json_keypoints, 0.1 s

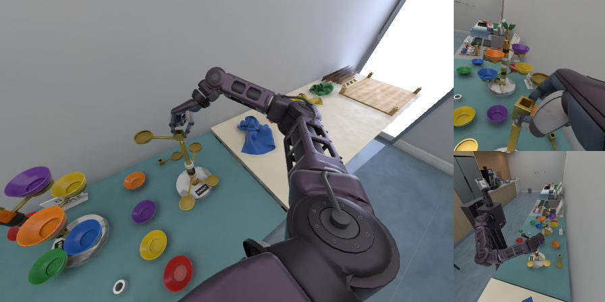R 496 -135 324, -32 43 -84, 56 80 20, 9, tips 15 25 104, 13 55 105, 6 38 53, -9 36 47, -18 35 43. Base. Head -36 49. Camera 115 -48 659, 53 -38 -76, -58 -81 0
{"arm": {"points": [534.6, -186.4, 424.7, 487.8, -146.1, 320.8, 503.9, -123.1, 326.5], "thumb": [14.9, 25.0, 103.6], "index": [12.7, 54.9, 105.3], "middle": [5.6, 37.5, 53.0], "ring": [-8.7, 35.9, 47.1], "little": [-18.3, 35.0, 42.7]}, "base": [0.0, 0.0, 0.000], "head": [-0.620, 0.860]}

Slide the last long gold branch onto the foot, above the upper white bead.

{"arm": {"points": [530.5, -187.0, 415.9, 487.4, -141.5, 313.0, 498.6, -125.4, 317.4], "thumb": [15.1, 56.0, 88.6], "index": [19.5, 19.8, 86.2], "middle": [5.6, 37.6, 53.0], "ring": [-8.8, 36.1, 47.0], "little": [-18.0, 35.0, 42.6]}, "base": [0.2, 0.0, 0.000], "head": [-0.619, 0.860]}
